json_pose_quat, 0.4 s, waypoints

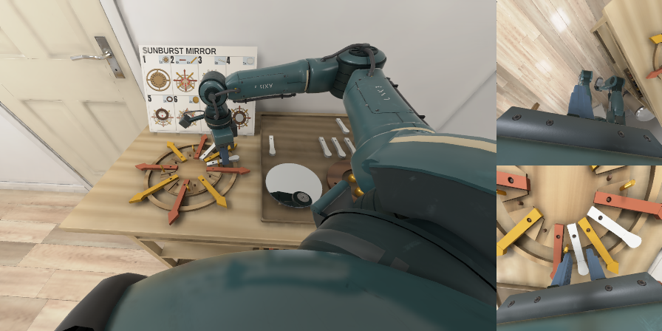R 446 -221 832, 0 0 -100, 95 -31 0, 28. L 328 247 975, -2 -1 -100, -3 -100 1, 0. Base. Head -37 46. Camera 94 -49 1188, 56 -42 -72, -61 -80 0
{"right": {"position": [0.446, -0.221, 0.832], "rotation": [0.000, 0.809, 0.588, -0.002], "gripper": 0.028}, "left": {"position": [0.328, 0.247, 0.975], "rotation": [0.006, 1.000, -0.013, -0.007], "gripper": 0.000}, "base": [0.000, 0.000, 0.000], "head": [-0.650, 0.799]}

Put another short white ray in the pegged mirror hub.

{"right": {"position": [0.438, -0.255, 0.874], "rotation": [0.000, 0.897, 0.442, -0.001]}}
